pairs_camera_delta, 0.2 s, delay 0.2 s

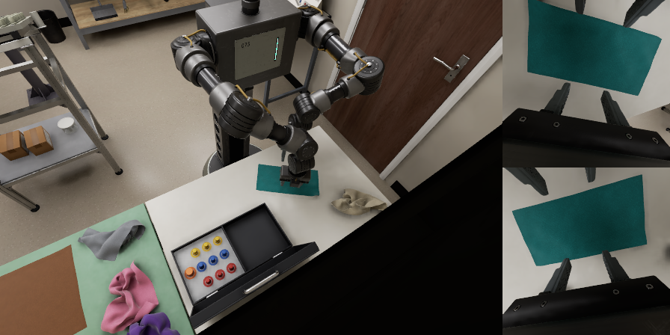R 164 68 1072, -3 42 90, 99 11 -2, 58. L 175 -36 1141, -5 66 75, -99 -10 2, 58. Base. Camera 1835, 5 -54 -84

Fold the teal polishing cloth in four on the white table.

R: position x=-1 y=+16 z=+36 rotation rx=-1.5 ry=-0.3 rz=+0.1 | L: position x=-3 y=+33 z=+26 rotation rx=+1.7 ry=-0.1 rz=+0.2 | base forward=+0 left=+0 turn_left=+0.0
